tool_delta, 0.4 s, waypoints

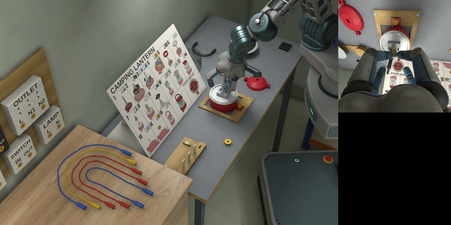R 172 1245 1321, -15 96 25, -96 -8 -26, 51, tips 0 -19 157, 21 0 158, 0 51 158, -51 0 157. Base. Camera 1370, -2 73 68, 100 3 0

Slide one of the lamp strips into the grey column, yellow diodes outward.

R490493503490517505497t500504498i493500497m500500500r500500500 B500500500
